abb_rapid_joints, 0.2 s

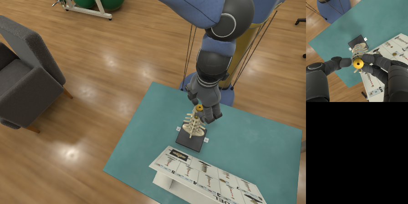R joints 109 6 -110 107 -68 13 127, 636 142 303, 0 -1 -100, 45 89 -1, 25, tips 0 -25 158, 15 22 160, -15 23 160. Torso joints 753. Base. Camera 927 216 871, -34 -36 -87, -57 81 -11
MoveAbsJ [108.9,6.0,-109.6,106.7,-68.5,13.1,126.8], vmax, fine, tool0;
g_MoveTo 25.1;
Set_thumb [0.0,-25.1,158.1];
Set_index [15.2,21.8,159.8];
Set_middle [-15.2,23.2,160.1];
Set_torso [752.5];
Set_base [0.0,0.0,0.0];

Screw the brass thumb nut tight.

MoveAbsJ [110.7,5.7,-111.9,107.1,-65.4,14.0,103.4], vmax, fine, tool0;
g_MoveTo 26.2;
Set_thumb [0.0,-24.8,158.4];
Set_index [15.2,23.5,159.9];
Set_middle [-15.2,23.7,160.1];
